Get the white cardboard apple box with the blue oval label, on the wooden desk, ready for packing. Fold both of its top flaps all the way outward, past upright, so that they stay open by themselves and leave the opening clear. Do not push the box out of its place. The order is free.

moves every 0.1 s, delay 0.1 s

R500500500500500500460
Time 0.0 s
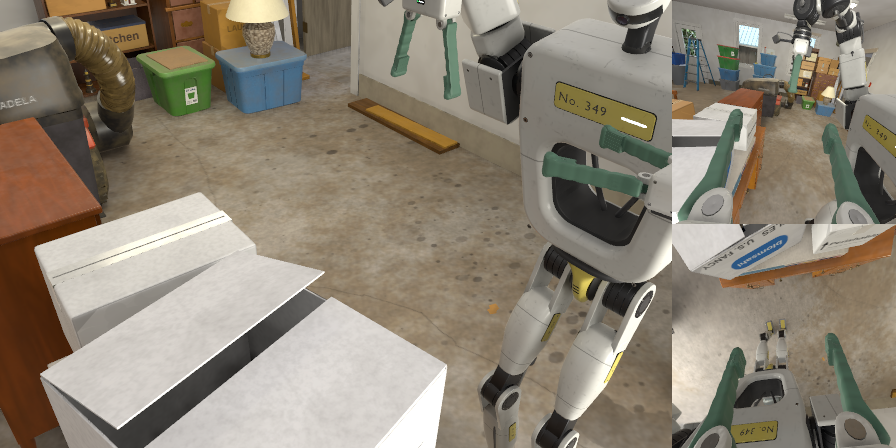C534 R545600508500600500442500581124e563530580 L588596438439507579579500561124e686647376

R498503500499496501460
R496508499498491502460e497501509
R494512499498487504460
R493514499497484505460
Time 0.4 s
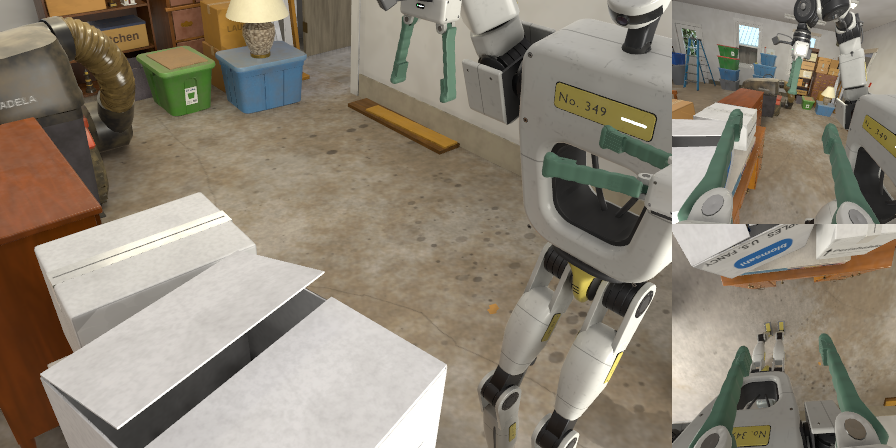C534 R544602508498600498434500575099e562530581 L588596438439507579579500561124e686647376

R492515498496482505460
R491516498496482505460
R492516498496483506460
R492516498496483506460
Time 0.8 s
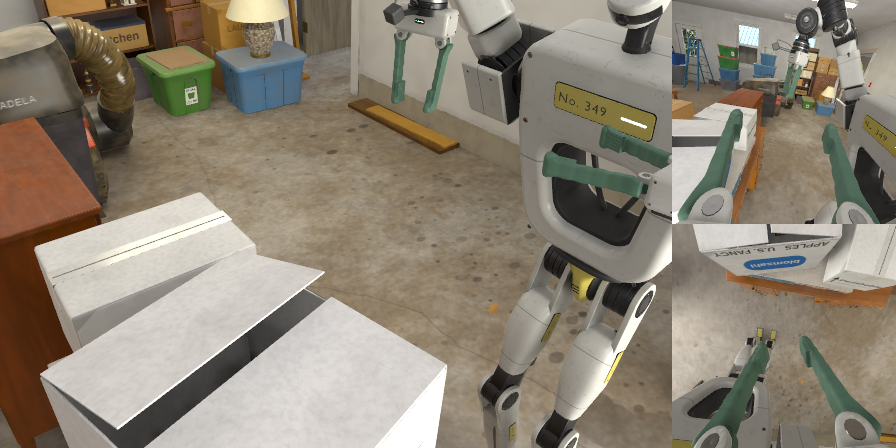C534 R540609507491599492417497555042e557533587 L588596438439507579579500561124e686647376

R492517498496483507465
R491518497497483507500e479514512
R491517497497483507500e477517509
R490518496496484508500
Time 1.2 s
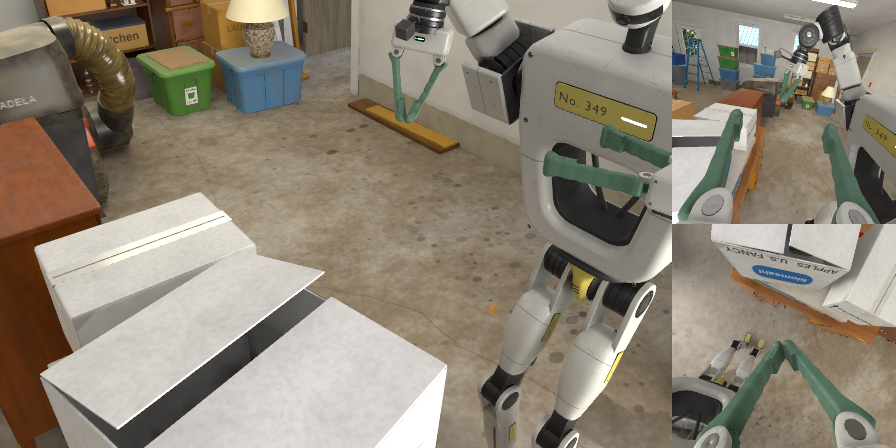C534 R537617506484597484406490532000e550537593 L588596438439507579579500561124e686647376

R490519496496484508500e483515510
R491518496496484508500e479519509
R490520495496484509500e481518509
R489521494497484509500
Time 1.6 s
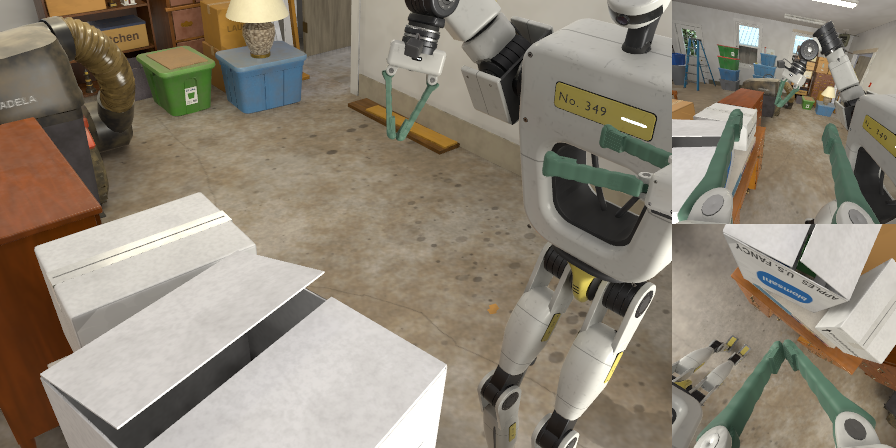C534 R532625504477594473403479509000e542545597 L588596438439507579579500561124e686647376

R489521493497484510500e483518505
R489521492496485510500e478524506
R488522491496485510500e482522504
R488522490497485511500e485518502
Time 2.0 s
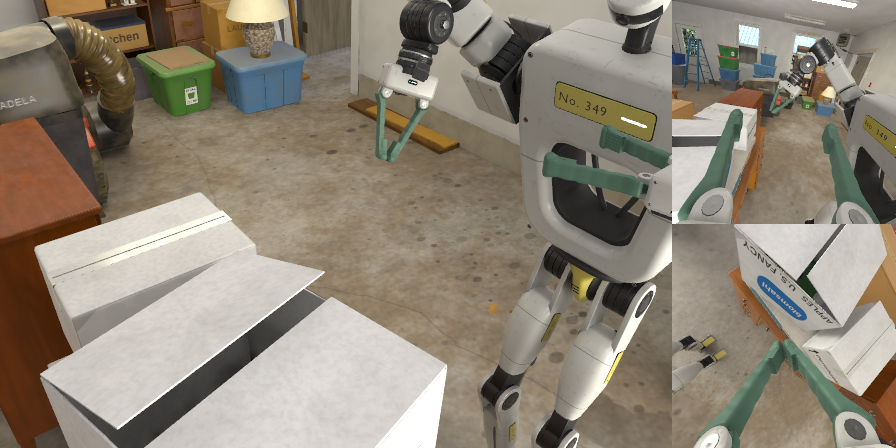C534 R527635500471588462408464487000e534553599 L588596438439507579579500561124e686647376

R488522488497486512500
R488523485497487512500
R487522481498487513500
R486522478499487514500
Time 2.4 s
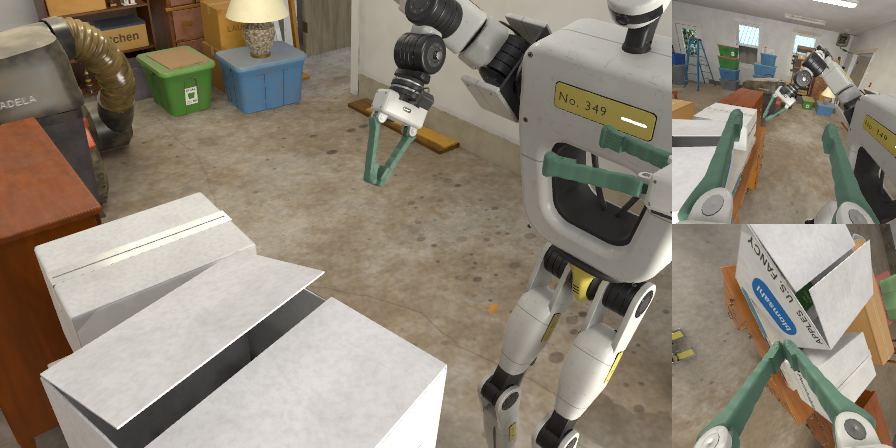C534 R522645495465581452420448470000e527561598 L588596439439507579579500561124e686647376

R486520473499488515500
R487518469500489515500e492510470
R489514464501490515500e497505462
R490509459503491516500
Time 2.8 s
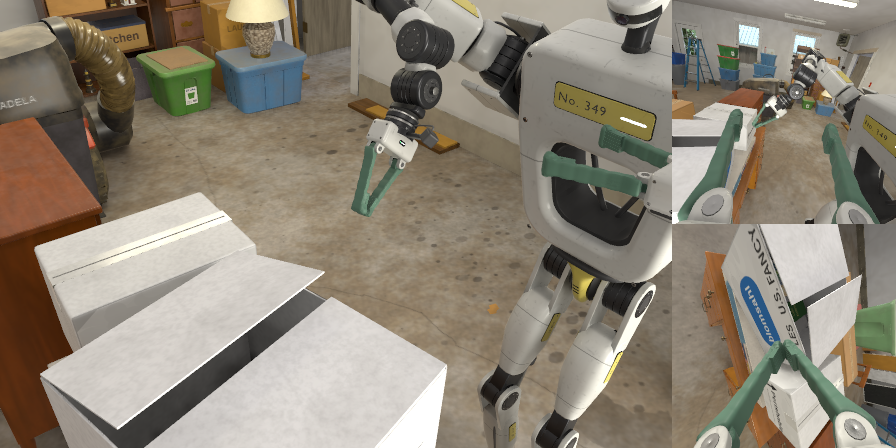C534 R516654482457572446441432456000e522567588 L588596439439507579579500561124e686647376

R491505456505493517500
R492501454507495517500
R493498454510497515500
R494496456512498514500e531493435
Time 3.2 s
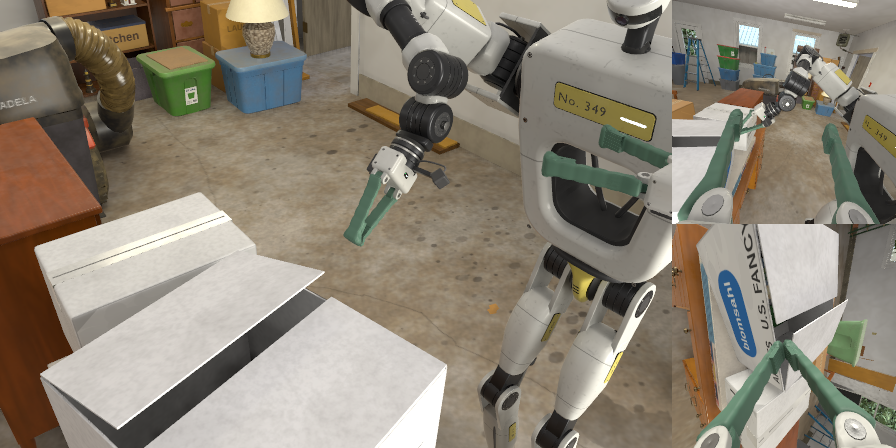C534 R511656463446566448463426444000e525567564 L588596438439507579579500561124e686647376

R493496459513500513500e535495438
R491498463514502511500e536501441
R490503472513503508500
R490509483510503506500
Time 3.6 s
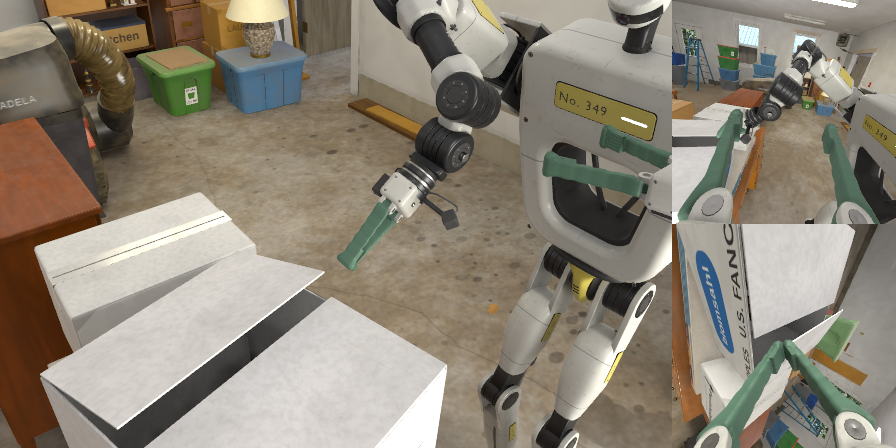C534 R508655446435565461476434429000e539566538 L588596438439507579579500561124e686647376

R492507492506502504500e509513479
R496503498
hold
hold
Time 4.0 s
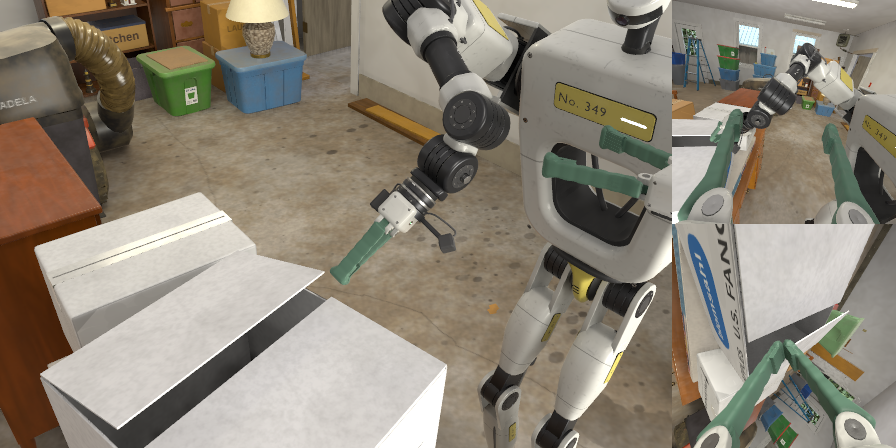C534 R505658442431565468476439425000e543571528 L588596438439507579579500561124e686647376

R499501500
R492509499
R485518498501500500500
R482523498
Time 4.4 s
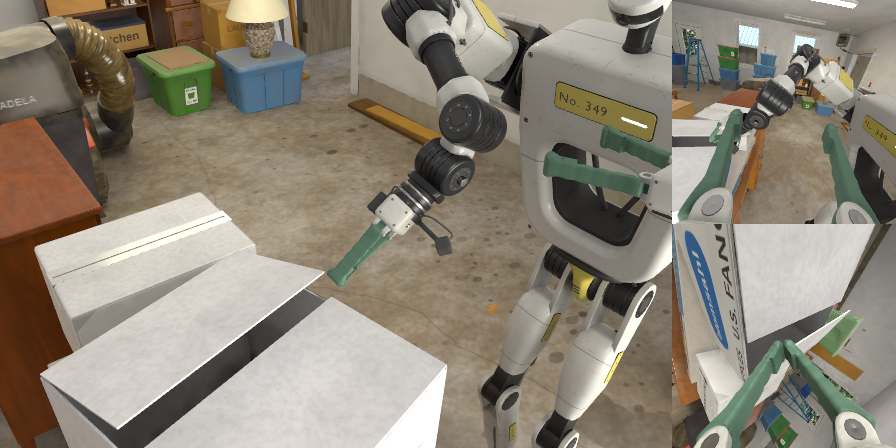C534 R503660442431565469477439425000e543572528 L588596438439507579579500561124e686647376

R482522498
R483519500
R485515501
R486511502
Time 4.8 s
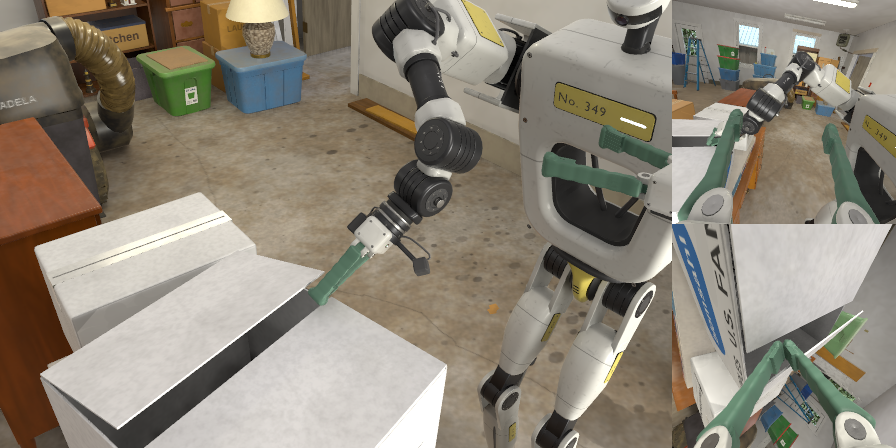C534 R495670442431565469476439424000e539579527 L588596438439507579579500561124e686647376

R487506503
R490496503
R494484503e501488506
R495475504
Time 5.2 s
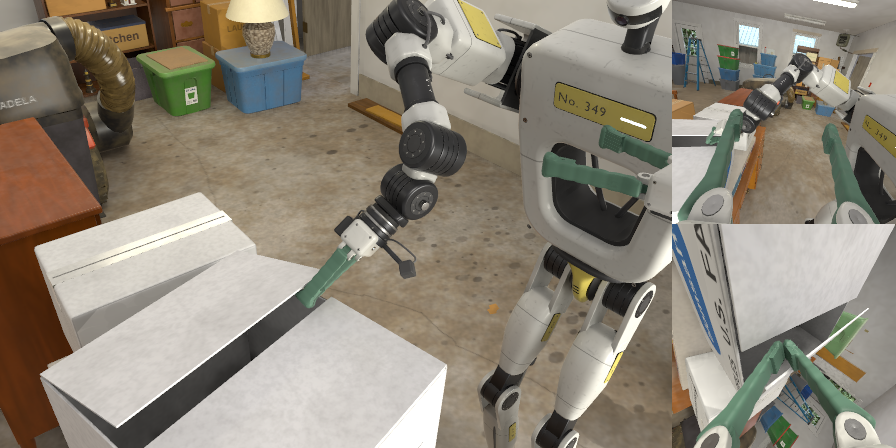C534 R490670443431565469477439424000e536581529 L588596438439507579579500561124e686647376

R494471505
R492468507
R488465510
R483461514
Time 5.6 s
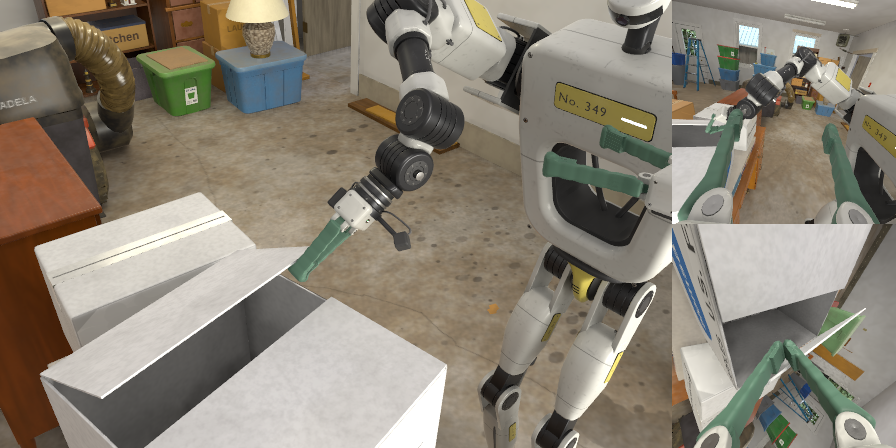C534 R487657446431565469477439424000e536574534 L588596438439507579579500561124e686647376

R478459517500501500500e498478526
R474461521499502499500e497480528
R471465524498503497500e493485531
R468471527496504495500e490490532
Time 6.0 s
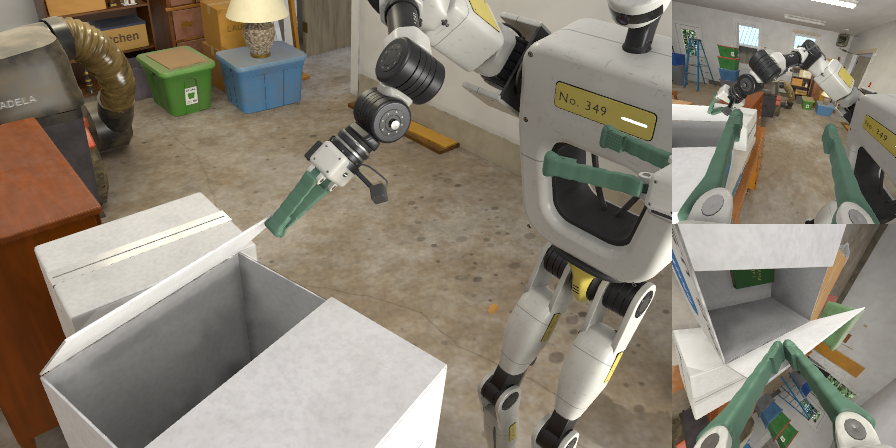C534 R477639454431566469475438425000e535565545 L588596438439507579579500561124e687647376

R464475529495506494500
R462481531494508493500
R461489532493508491500
R460495533492509490500
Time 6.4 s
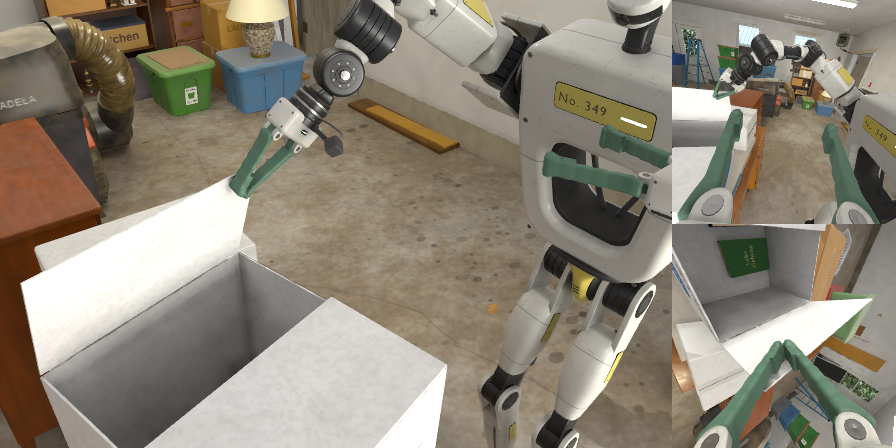C534 R461629467435570470461436434000e530562558 L588596438439507579579500561124e686647376

R460499534491510490500e487509524
R461504533491511489500e488512520
R461506532491511489500e488515516
R462510531491511489500e489516512
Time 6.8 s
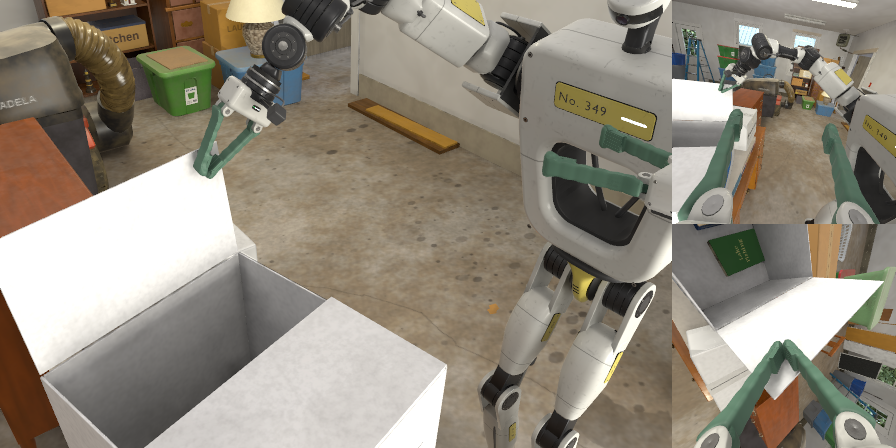C534 R444629482443576470441436450000e524567569 L588596438439507579579500561124e686647376

R463513531490511489500e489517511
R463519531491511490500
R465525530492510490500
R468528526492509491500
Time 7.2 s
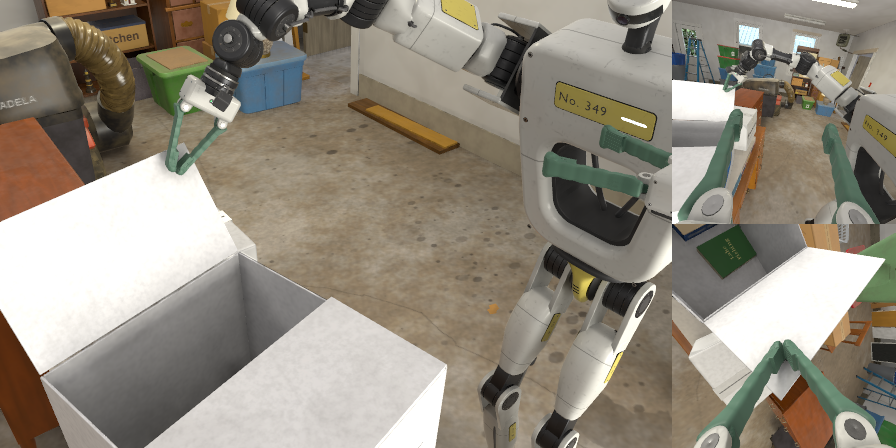C534 R427637496451581468424442470000e519575573 L588596438439507579579500561124e686647376

R472530522493508493500
R479528517495506495500
R485522512497504497500
R492512506
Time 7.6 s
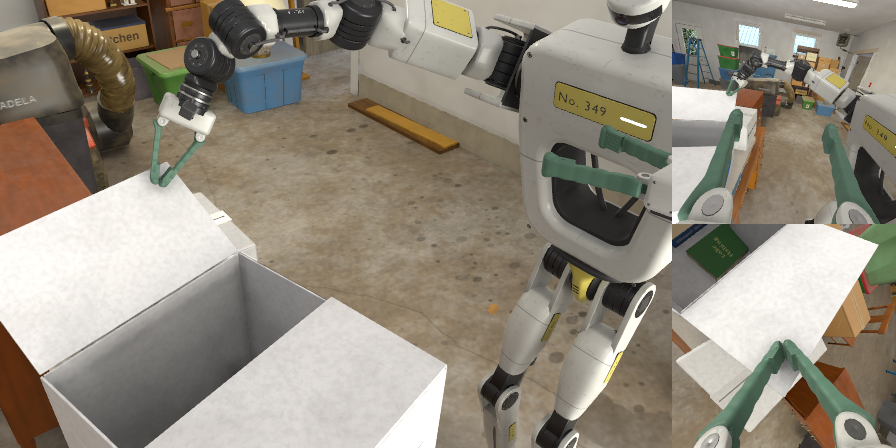C534 R416649505456583464416448484000e515586572 L588596438439507579579500561124e686647376

R498504502500501500500
hold
hold
R511495489501498500500
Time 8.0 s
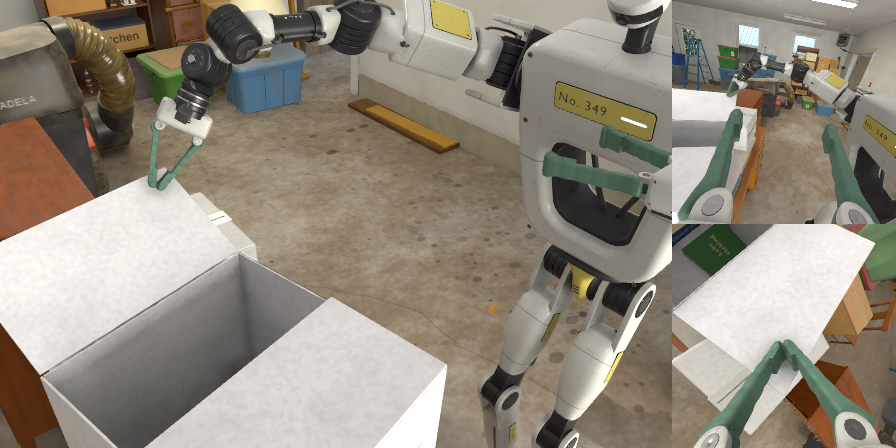C534 R415651506456583465415449485000e514589571 L588596438439507579579500561124e686647376

R522491479502496499500
R530493471503493499500
R534500465504491499500
R535506463504490497500e507493482
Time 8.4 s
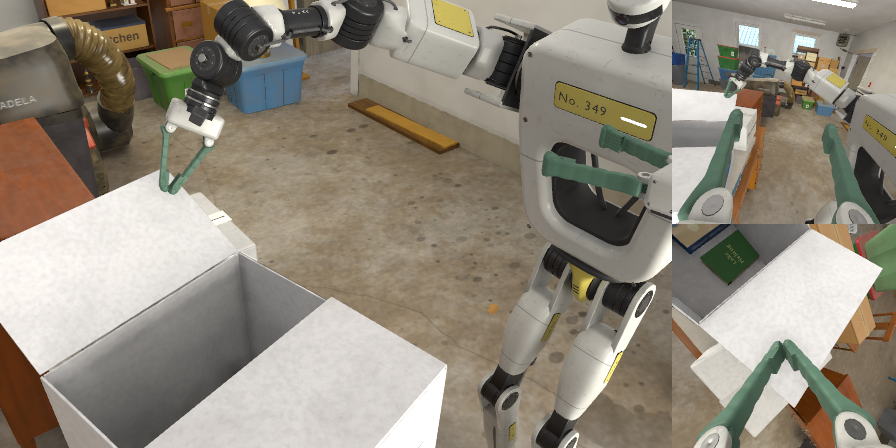C534 R425649496460584464416450477000e515585570 L588596439439507579579500561124e686647376

R534510464503490496500
R534513464501489496500
R534514465500489495500
R535514466500489494500
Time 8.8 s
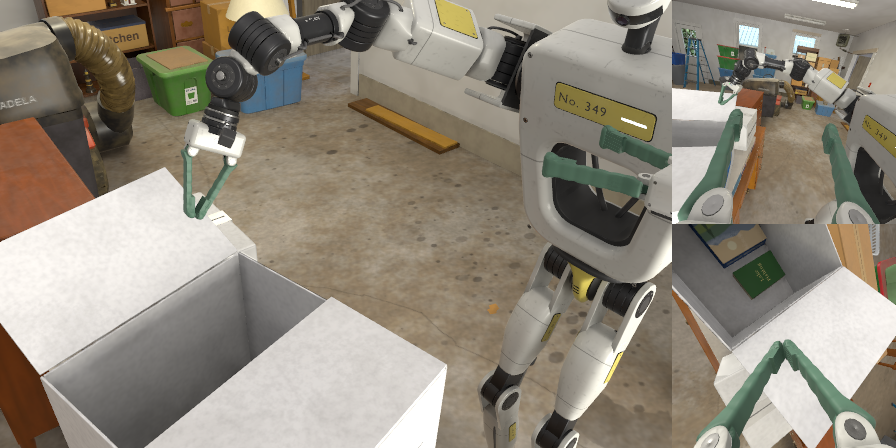C534 R440653480470587461419455462000e517584563 L588596438439507579579500561124e686647376

R536513464499489493500
R536512464497490492500
R535510465496490492500
R536510465495489492500
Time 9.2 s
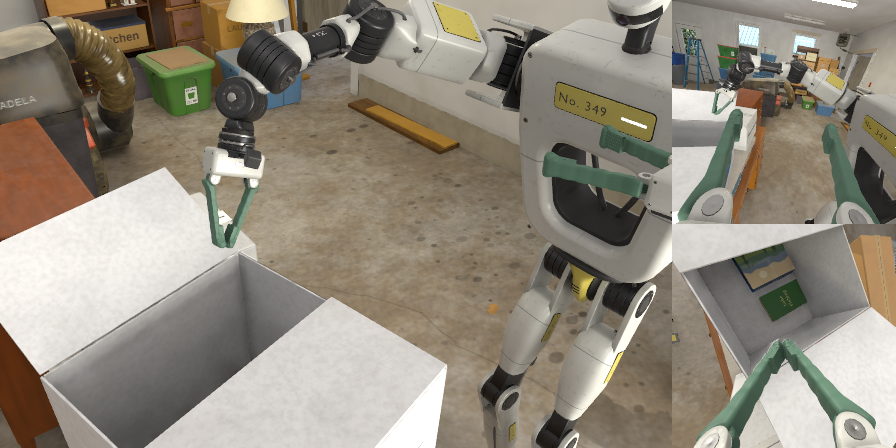C534 R456659464486589456422463450000e519587554 L588596438439507579579500561124e686647376

R536510465493490491500
R534513467492490491500
R530516470492490491500
R522518476493492492500
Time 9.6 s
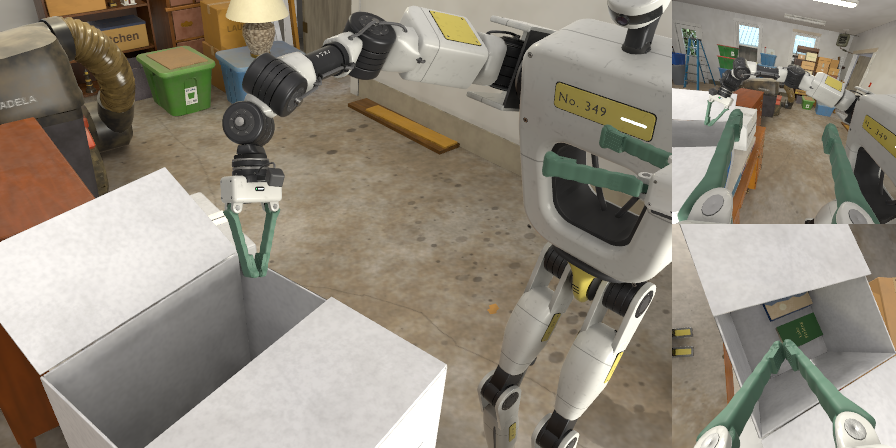C534 R472664449505584446426467442000e520594547 L588596438439507579579500561124e686647376

R514517483494494494500
R507510491496497497500
hold
hold
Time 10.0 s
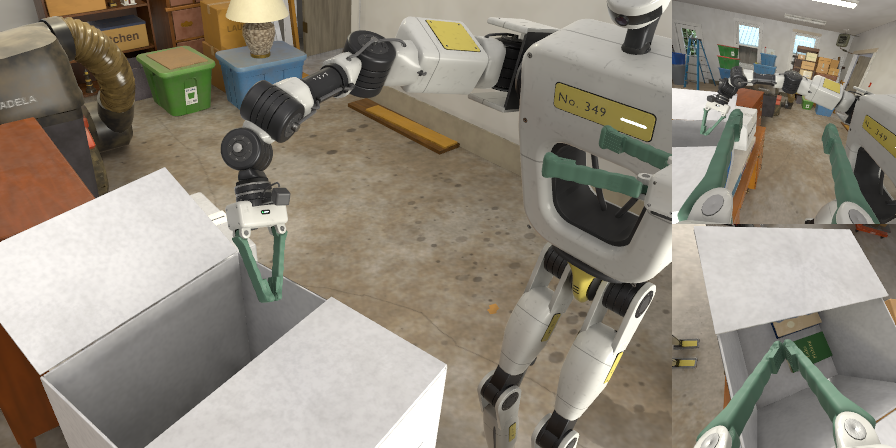C534 R477670442515580441428468438000e520601543 L588596438439507579579500561124e686647376

hold
R503513493
R507525486
R509530484
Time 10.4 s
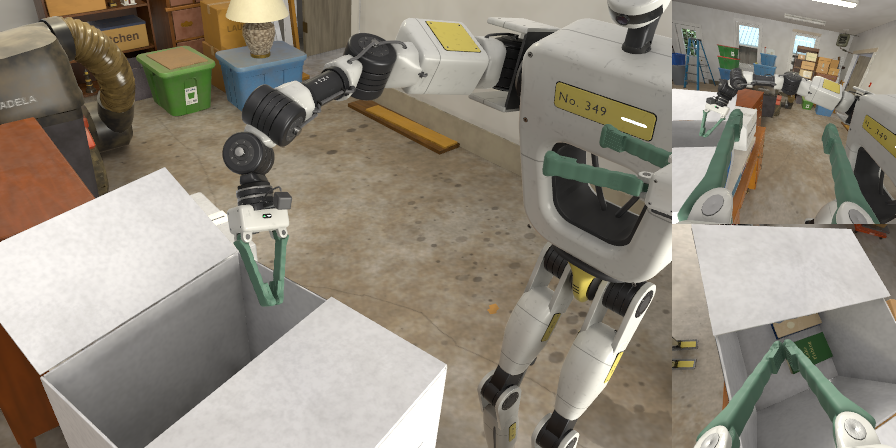C534 R478673440515579441428468439000e521603542 L588596439439507579579500561124e686647376

R508526485e503514493
R508525486e504513492
R509523487e506515489
R509520487
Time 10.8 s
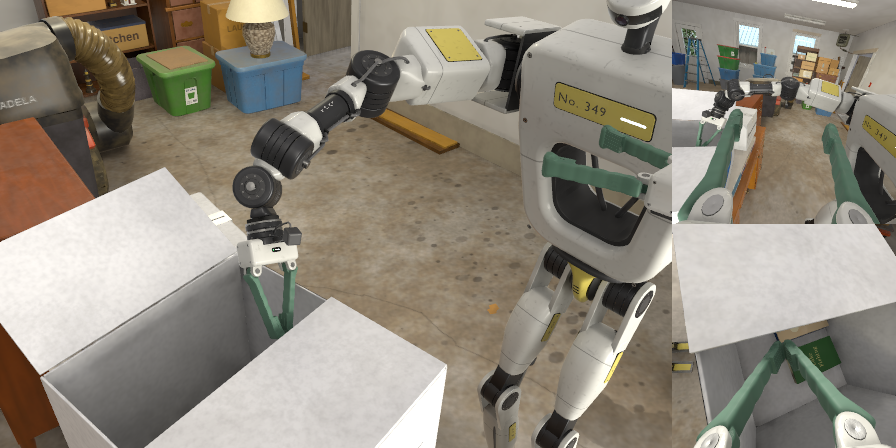C534 R482685434515580441428469438000e522610537 L588596439439507579579500561124e686647376

R509515486
R507508489
R505499493
R502489497
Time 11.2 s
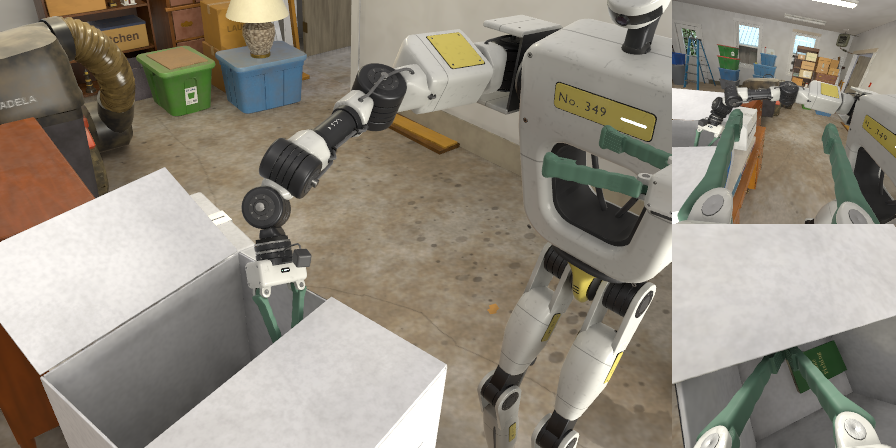C534 R485691429515579441428468439000e526615532 L588596438439507579579500561124e686647376

R500481500
R499476501
R500474500
R502469499
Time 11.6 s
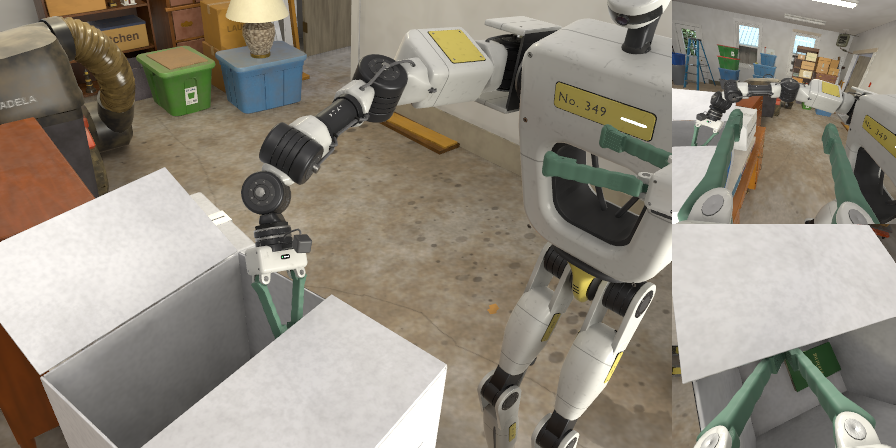C534 R485682428515579441428468439000e526610532 L588596438439507579579500561124e686647376

R504463497
R506458495
R510455493
R515453489
